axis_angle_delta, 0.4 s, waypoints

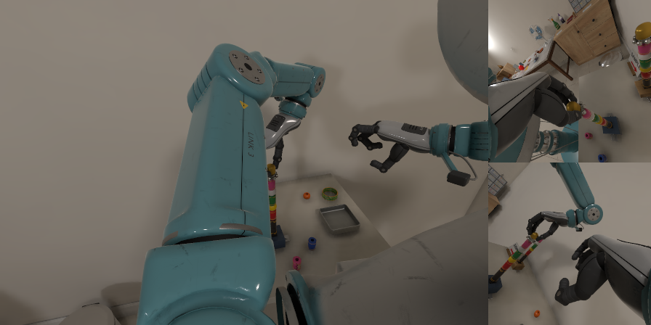R 486 -77 312, 44 43 -79, 55 56 62, 30, tips 16 16 107, 16 78 107, 6 44 74. L 523 132 284, -1 0 -100, 56 -83 0, 17, tips 16 -31 124, 24 -62 125, 6 -63 126. Base. Camera 23 213 635, 84 -3 -55, -9 -99 -9

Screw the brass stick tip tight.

right position: 0.0 0.0 0.0; gripper: 3.0; thumb: 0.0 0.0 0.0; index: 0.0 0.0 0.0; middle: 0.0 0.0 -0.1
left position: 0.0 0.1 0.0; rotation: -0.01 0.00 -1.00 47.9; gripper: 0.2; thumb: 0.0 -1.8 -0.6; index: -0.1 0.8 -0.3; middle: 0.0 1.0 -0.4
base: -0.1 0.0 0.0
